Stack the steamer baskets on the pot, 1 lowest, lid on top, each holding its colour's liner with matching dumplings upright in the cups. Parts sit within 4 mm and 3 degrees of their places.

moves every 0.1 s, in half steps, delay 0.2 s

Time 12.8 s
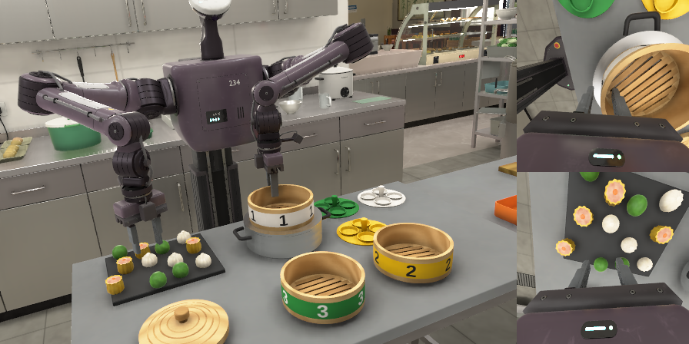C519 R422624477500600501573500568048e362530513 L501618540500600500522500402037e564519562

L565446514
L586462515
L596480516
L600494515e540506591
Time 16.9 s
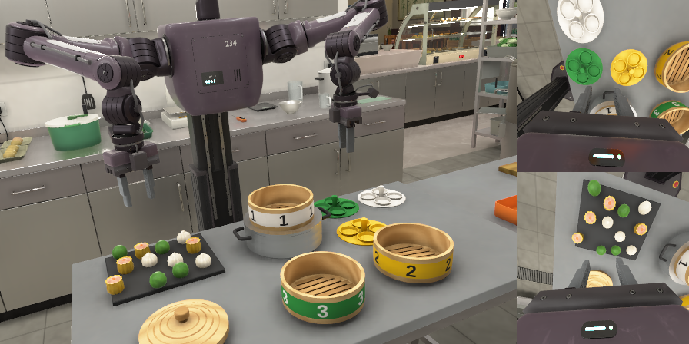C519 R423593478500600501573500568048e362501513 L556592548500600500523500403040e588501610

R499468502e506460496 L499470504e499460489
R499482502e506472494 L499482504e501472490
Le500490494
R499498502
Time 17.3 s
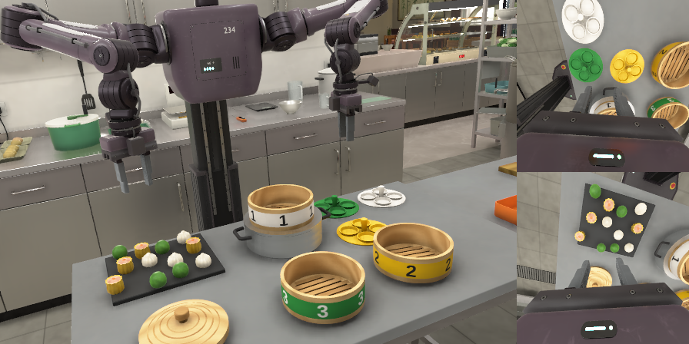C519 R423585478500600501573500568048e362492513 L556585548500600500523500403040e588492610

hold
L499496502
hold
R501504504 L503502505
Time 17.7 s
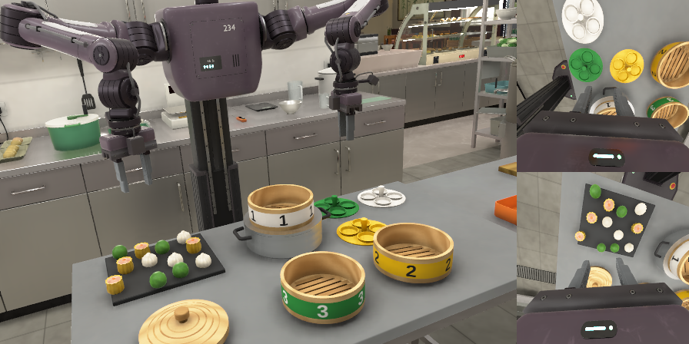C519 R423585478500600501573500568048e362491513 L556585548500600500523500403040e588491610

R504518508498498499500 L512514514
R506538513500496500500 L522530524
R513556519500494500500e514524481 L533546534e504542533
R517570524500492500500e515542480 L542556541e504556545
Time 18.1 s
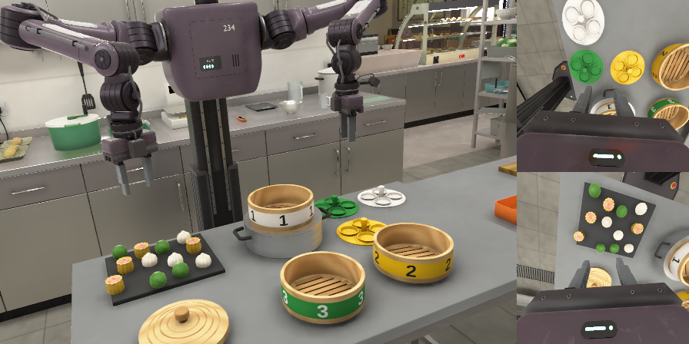C519 R423588478500600500573500569048e362492512 L558587549500600500523500403040e589492611

R520580529500490500500e517552478 L547564549e501558557
R519586531498490499500e522554478 L551570552e497552556
R519588531498490499500e524552476 L553572552e492538550
R519586531500490500500 L553572552
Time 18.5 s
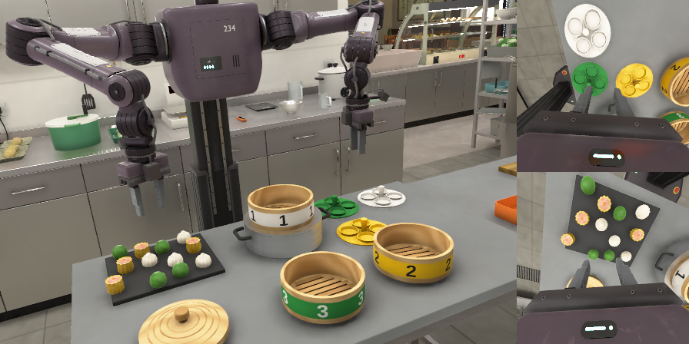C519 R428607484500600500567500574048e367503507 L569603560500600500523500403040e589506626

R519578527500492500500 L551572552
R516568522499494497500 L547570549
R511554518499494497500 L543564543501502498500
R504538514 L535556536
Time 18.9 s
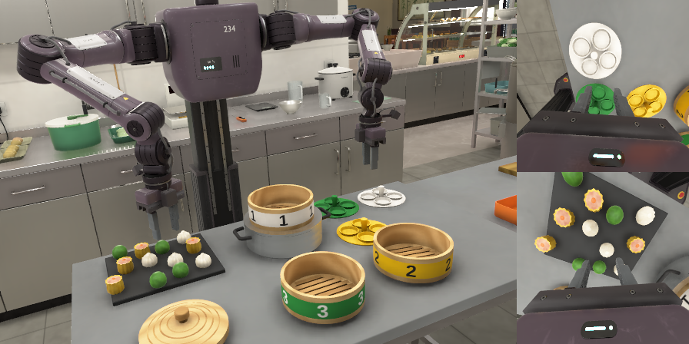C519 R432625490500600500562500578048e373512502 L581619571499600500523500403040e587510634

R502522507500498500500 L525544527
R499510504 L517532518
R497502501 L507520511
R497500501 L501510504
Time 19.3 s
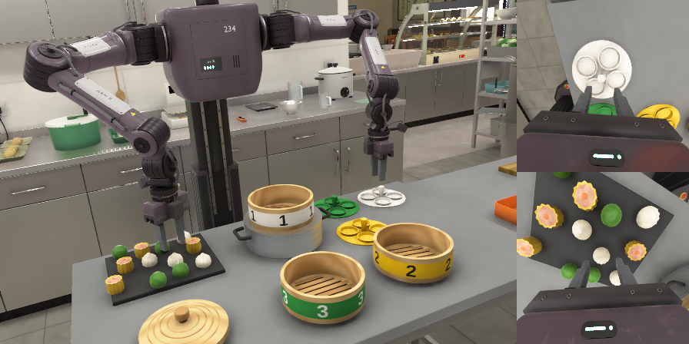C519 R434631492500600500561500579048e376515501 L587629577500600501522500402040e587511634

L497502501
hold
hold
hold
hold
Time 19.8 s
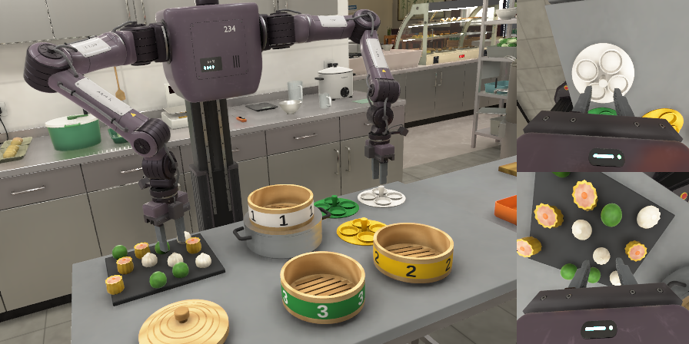C519 R433632492500600500561500579048e376515501 L588632578500600500522500402040e587511633

L497512501
L497526501
L497530501e504510474
L498530499e502516480
L499526502e504512480
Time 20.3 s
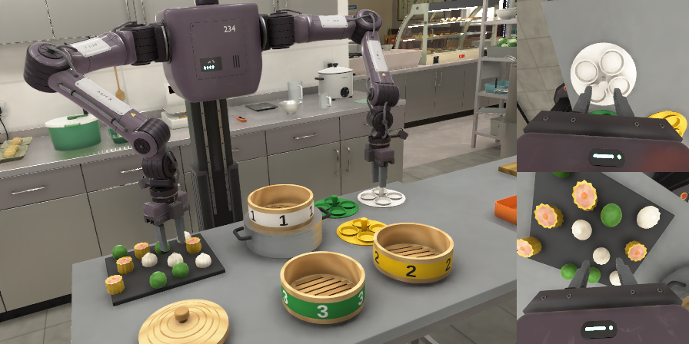C519 R433631492500600500561500579048e376515501 L588636578500600500522500402040e588512630

L497522501
hold
L497502503
hold
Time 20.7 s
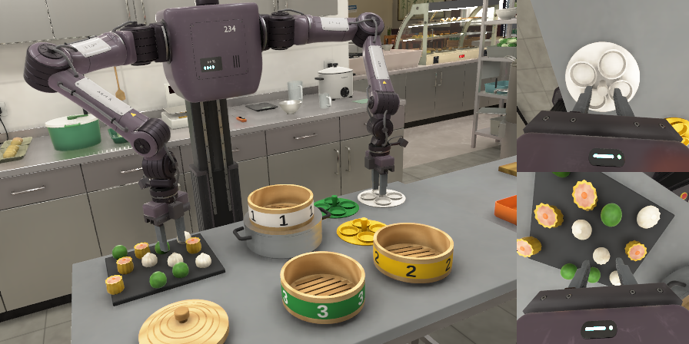C519 R434631492500600500561500579048e376515501 L588642578500600500522500402040e588514626

L499498502500500500460
hold
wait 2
L497498501
hold
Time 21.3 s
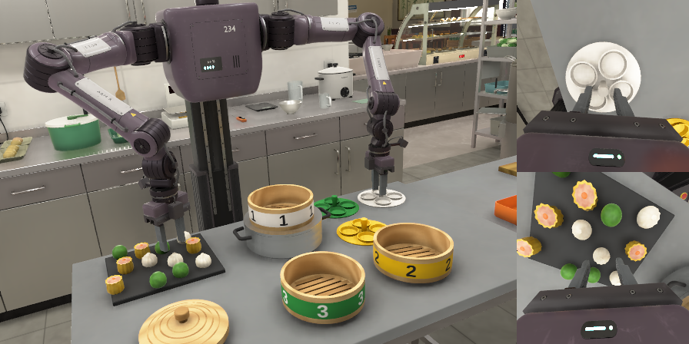C519 R434631492500600500561500579048e376515501 L588642578500600500522500402040e588514626

hold
hold
hold
hold
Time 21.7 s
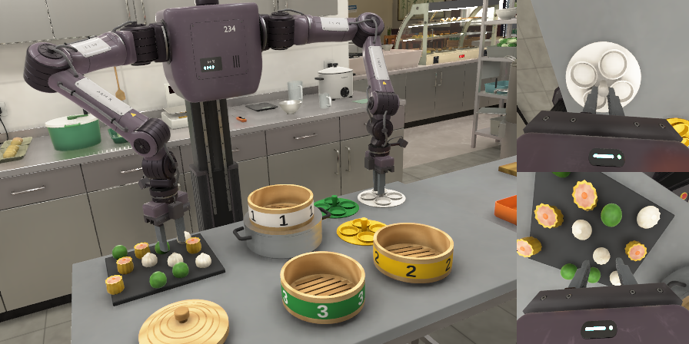C519 R433631492500600500561500579048e376515501 L588642578500600500522500402018e588514626

L497488501
L498470499
L496448494
L488426486
L478416470500502500500
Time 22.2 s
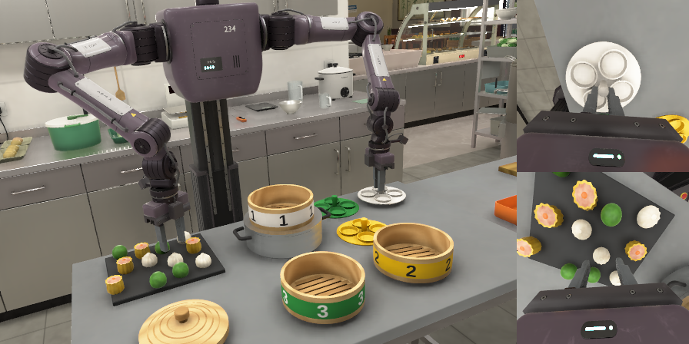C519 R434631492500600500561500579048e376515501 L588637577500600500522500402018e588514628

L468418450500504500500
L458426434500506500500
L451436423500506500500
L444448419500506500500
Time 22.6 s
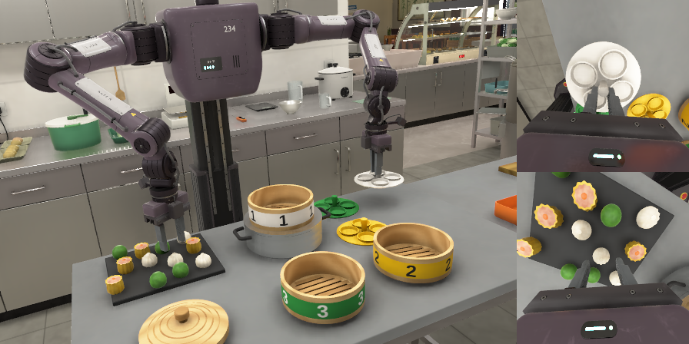C519 R433631492500600500561500579048e376515501 L582620569500600500520500402018e587511633

L436458419500508500500
L431464419500508500500
L426468424500506500500
L420470428499506502500
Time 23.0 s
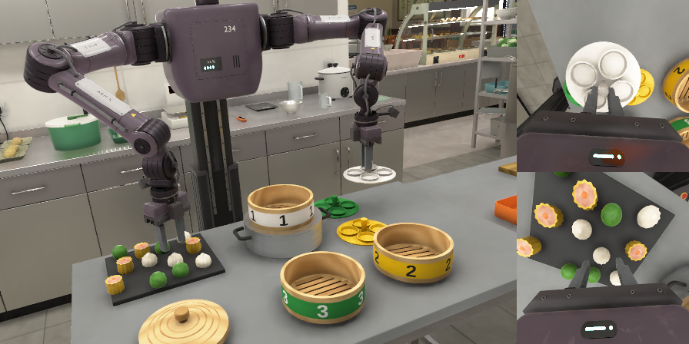C519 R434632492500600500561500579048e376515501 L570609550500600500515500401018e590510618

L416470435499508502500e488490400
L411470442500508500500e479488403
L405470449498508499500e470480402
L400472458500508500500e464466402
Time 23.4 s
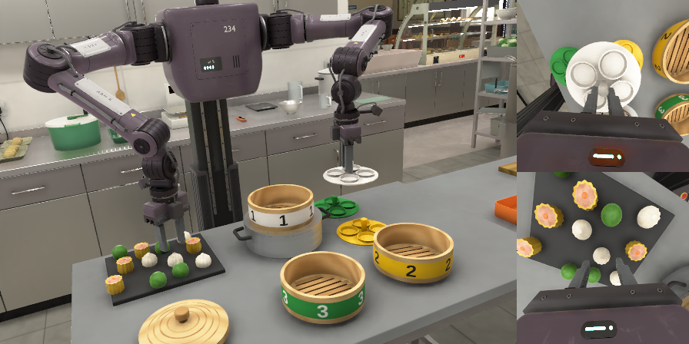C519 R433631492500600500561500579048e376515501 L552603535500600500509500400018e589509596

L400474466500508500500e455462406
L396480471499508502500e448466412
L395486475499508502500e439478413
L402498479500506500500
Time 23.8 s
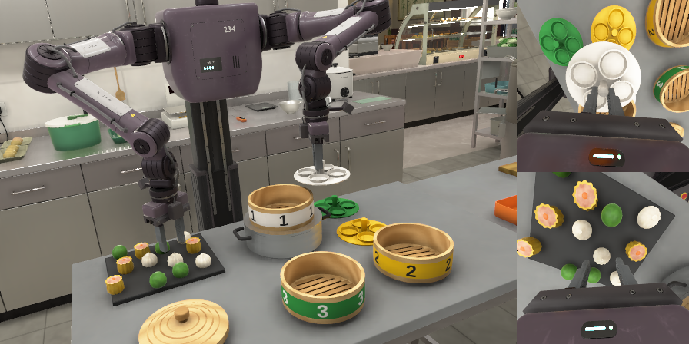C519 R433632492500600500561500579048e376515501 L529597525500600500503500400018e581502575

L411516484500506500500
L432530489
L459538495497502501500
L483534501
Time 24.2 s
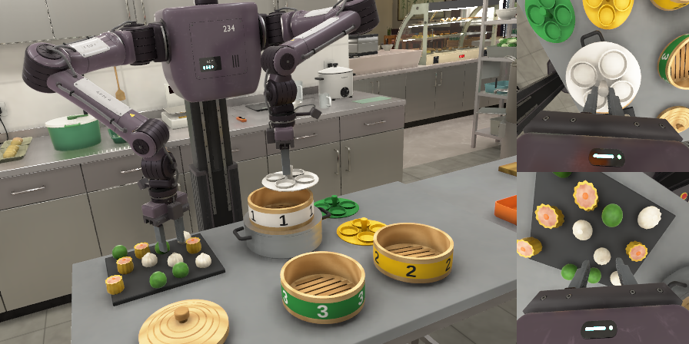C519 R433632492500600500561500579048e376515501 L508599521500600501498501400018e567501558

L497522503
L501510504
L501502503
hold
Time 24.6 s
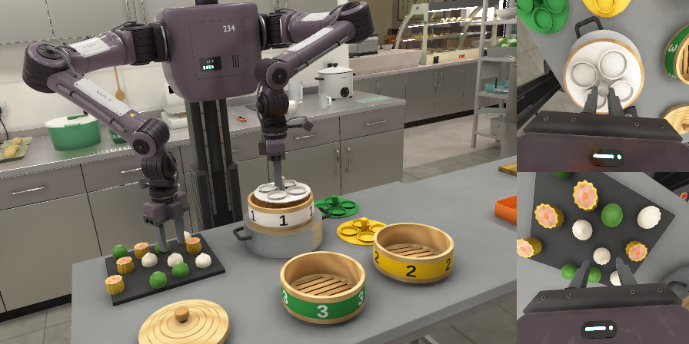C519 R433632492500600500561500579048e376515501 L504606520500600500498500400018e563506553

hold
hold
hold
hold
L503498505
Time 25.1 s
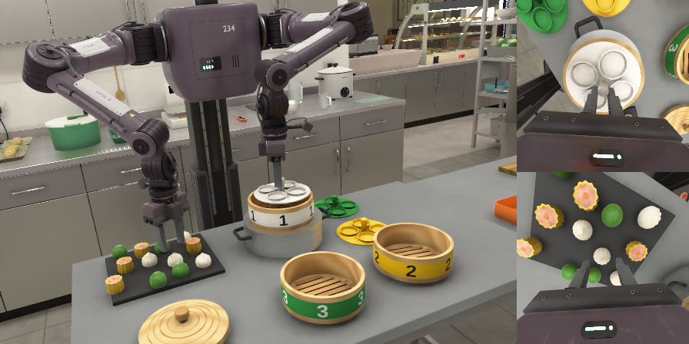C519 R433632492500600500561500579048e376515501 L504606520500600500498500400018e563506553

hold
L503498503
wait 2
L499514502
L497532501
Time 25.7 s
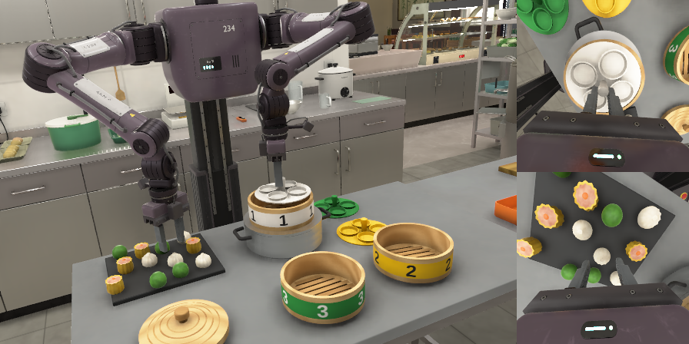C519 R433632492500600500561500579048e376515501 L505606520500600500498500400018e563506553

L496546501e481522486
L494554500500500500500
L497548501
L501536503
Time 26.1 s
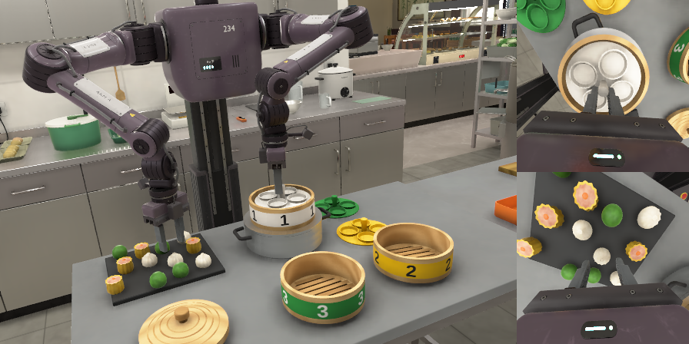C519 R433632492500600500561500579048e376515501 L504613520500600500498500400018e561510552

L501520503
L501510503500500500522
hold
hold
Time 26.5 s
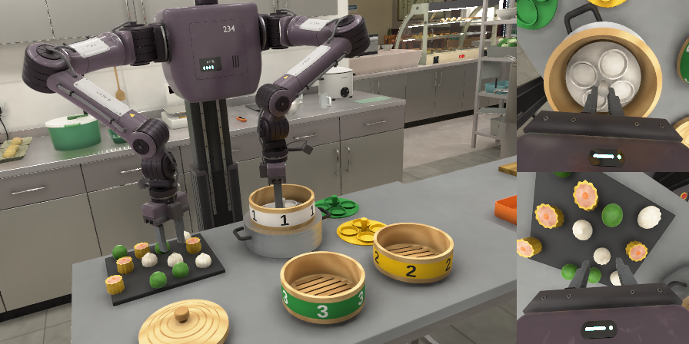C519 R433632492500600500561500579048e376515501 L504622519500600500498500400018e559515551

hold
hold
hold
hold
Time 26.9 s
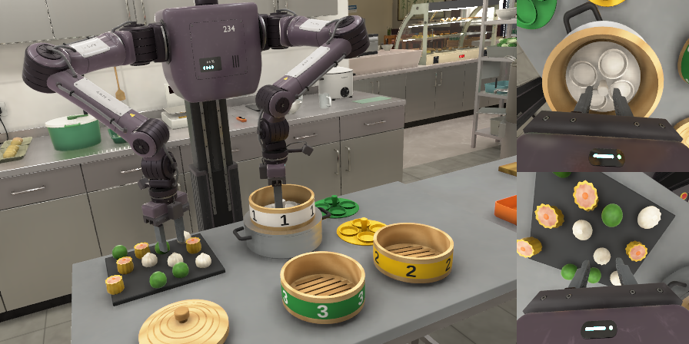C519 R433632492500600500561500579048e376515501 L504622519500600500498500400040e559515551

hold
R513494500500496500500 L503480503500500500493
R526492498500490500500 L510460501
R539492496500484500500 L528446492500498500500
R551496493500480500500 L549442484500494500500
R556498490498478499500 L574452478500490500500
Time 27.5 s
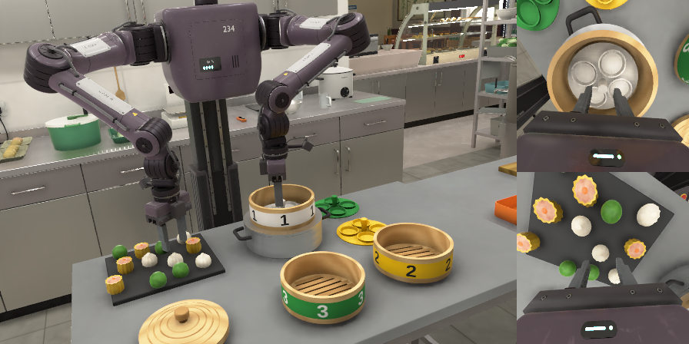C519 R437631491500600500557500583048e380515499 L505616519500600500498500400040e562511553

R553502492500480500500 L591466470500488500500
R544504495500484500500 L599480466500488500500e528478530
R533506496500486500500 L602492463500488500500
R518506497 L602500463500488500500
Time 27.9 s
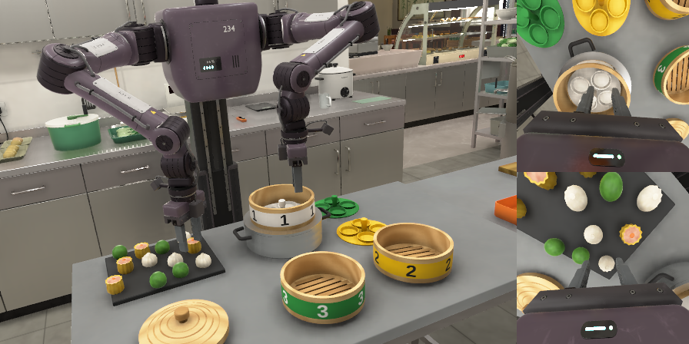C519 R448631489500600501543500590048e390516495 L522607513500600500506500400033e570504560

R508506501498496499500 L599504465500488500500
L599504465498486499500
R499500502500500500500 L601506465498486499500
L601508465500488500500
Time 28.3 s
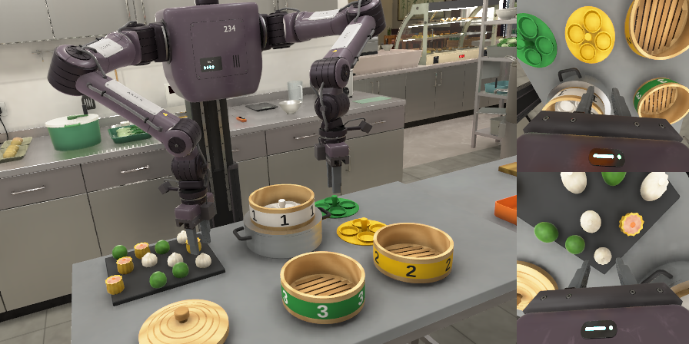C519 R452633488500600500538500593048e394517495 L545607504500600500515500401033e574505564

R499498502 L599510465501488498500
L590512468501488498500
L578514472498490499500
L561516480498492499500
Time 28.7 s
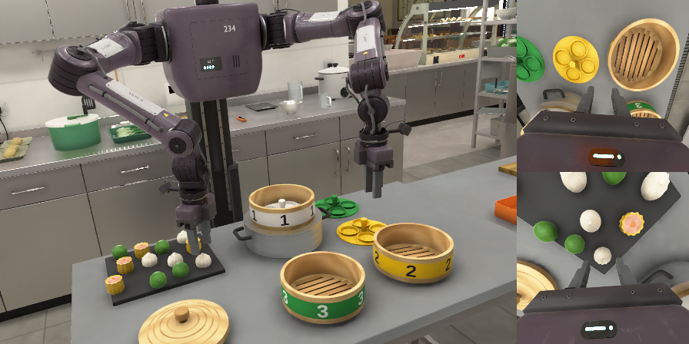C519 R452633488500600500538500593048e394517495 L565609496500600501524501403033e573507563

L542518486498494499500
L521516492
L508512501
hold
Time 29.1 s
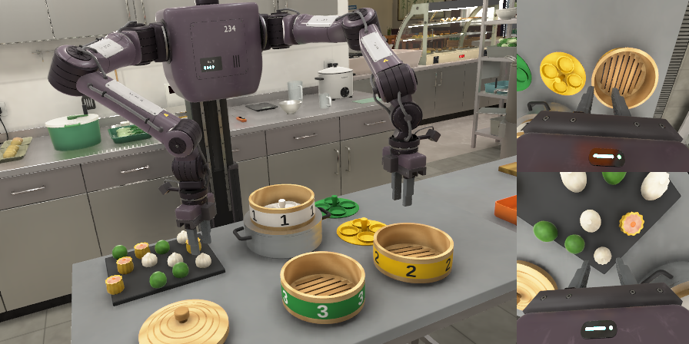C519 R452633488500600500538500593048e394517495 L580613491499600500530500405033e568511558

L499500504
hold
hold
hold
hold
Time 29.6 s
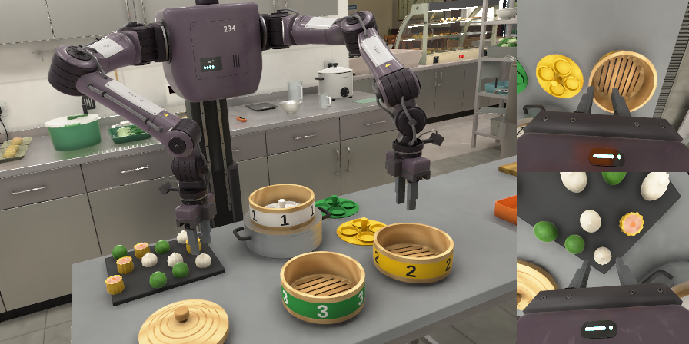C519 R452633488500600500538500593048e393517495 L581615490500600500530500405033e568513557

L495498503
hold
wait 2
R499512502
R499526502
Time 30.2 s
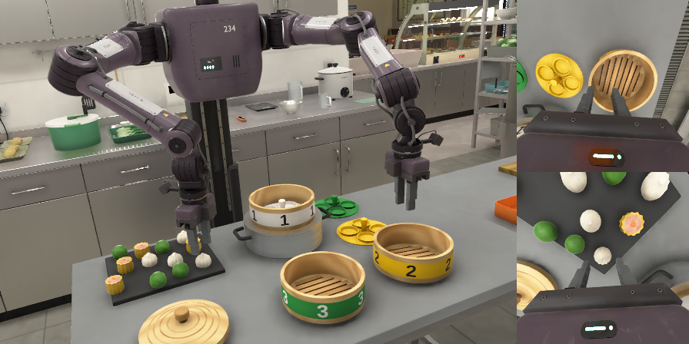C519 R452633488500600500538500593048e394517495 L580615490500600500530500405033e567513557

R499532504
R499530502e520514498
R497526501
R499522502
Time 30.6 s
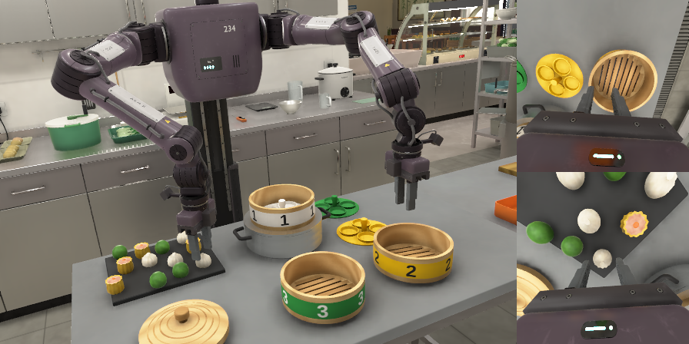C519 R452639488500600500538500593048e396521495 L580615490500600500530500405033e567513557

R499512504
hold
hold
R499498502500500500488
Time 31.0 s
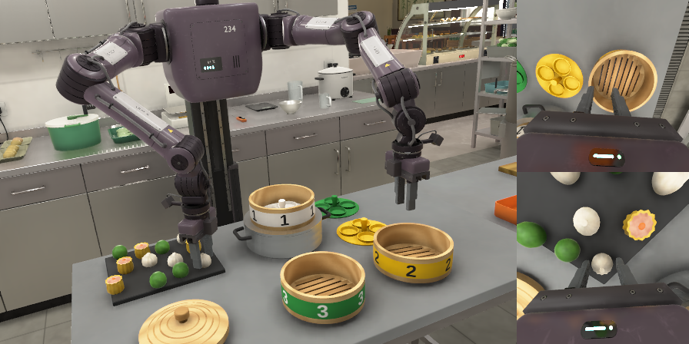C519 R452643488500600500538500593048e397522495 L580615490500600500530500405033e568513557

hold
R499500502
hold
hold
hold
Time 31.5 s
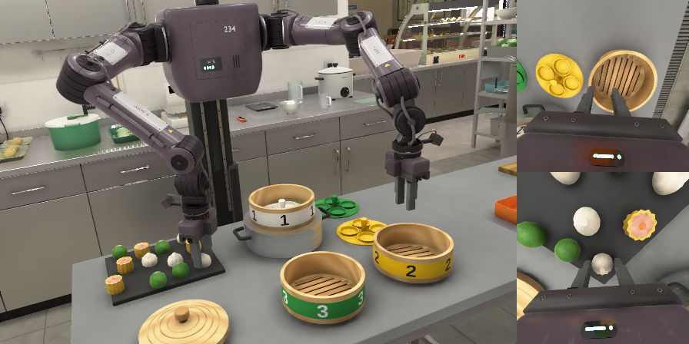C519 R452643488500600500538500593038e397522495 L580615490500600500530500405033e568513557

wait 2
R499492502
R499478502
R499462502
R501446503
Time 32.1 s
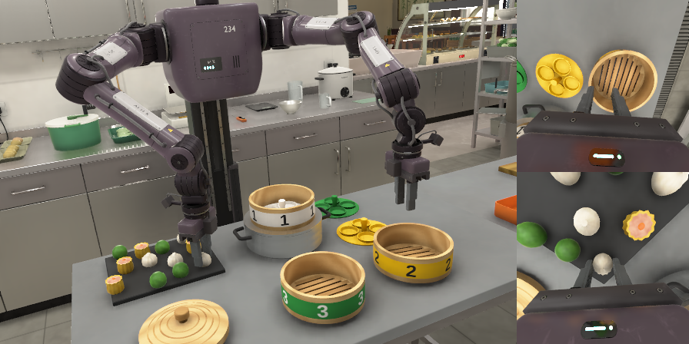C519 R452641488500600500538500593036e396521495 L580615490500600500530500405033e568513557

R503444503
R503456503
R505470504e503480497
R503482503
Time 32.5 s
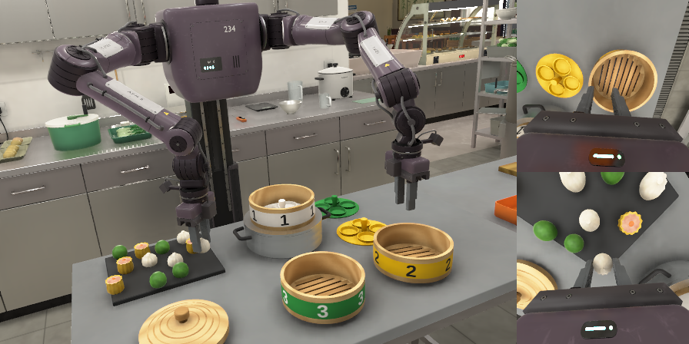C519 R453631488500600500538500593036e394517495 L580615490500600500530500405033e568513557

R501490503
hold
hold
R497498501
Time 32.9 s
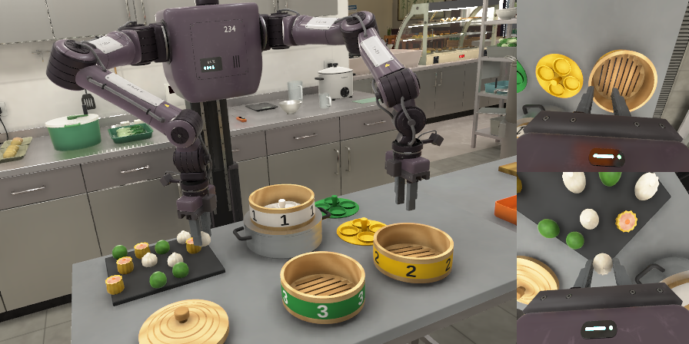C519 R454628489500600500538500593036e393514494 L580615490500600500530500405033e567513557

hold
R499488502
R503472503
R510454507498498499500
R521436513
R541432522500496500500 L498498506
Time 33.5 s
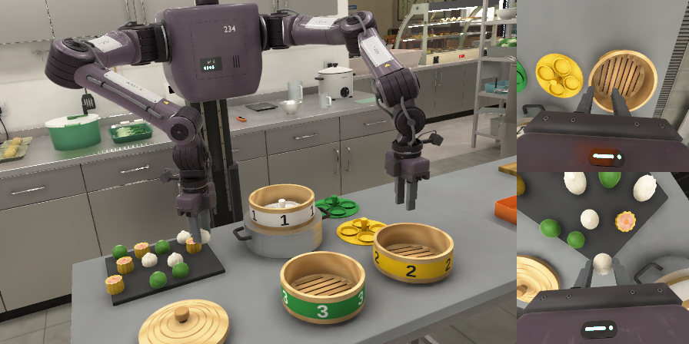C519 R454623489500600500538500593036e392512494 L580615490500600500530500405033e568513557

R564438531502494501500e554472490
R579450536500494500500 Le489496488
R588462541499494502500
R591474544500494500500
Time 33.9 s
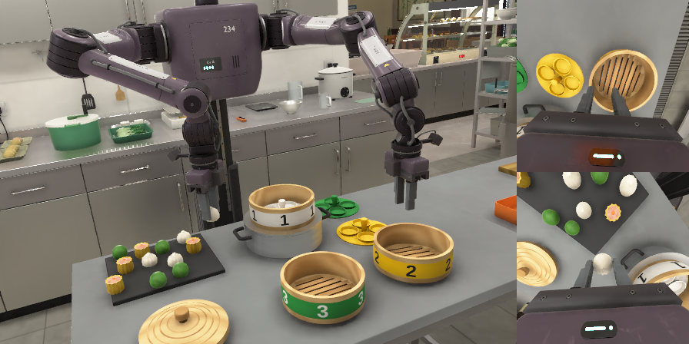C519 R463611493500600500535500594036e397507493 L580615490500600500530500405033e568513558

R591484544500492500500
R591490544500492500500
R591496544500492500500
R591504544501492498500e595508524
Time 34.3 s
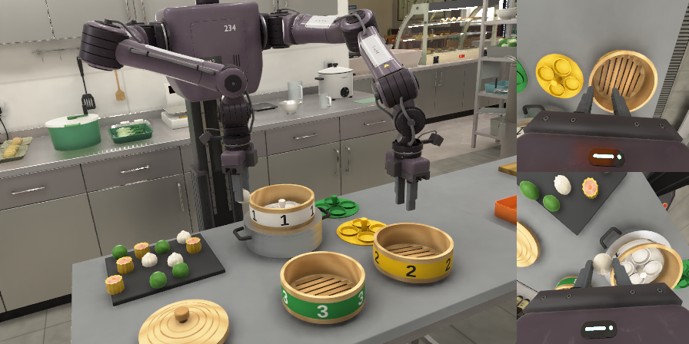C519 R486605503500600500529500596036e422506493 L581615490500600500530500405033e567512557

R587514543501494498500
R578528538500494500500
R564544531500494500500
R542548520
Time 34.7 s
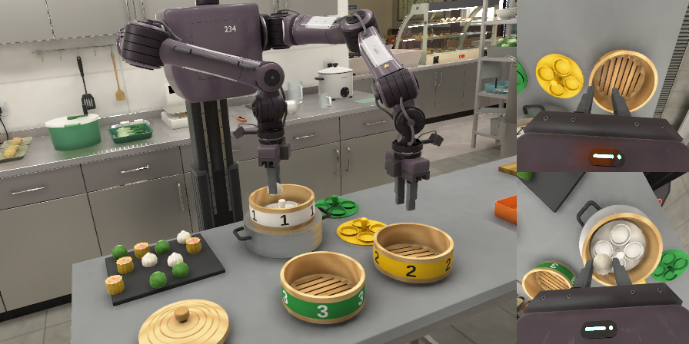C519 R504606511500600500525500597036e438508497 L581615490500600500530500405033e568512557

R520546511499498497500
R505536504
R499522502
R497508501
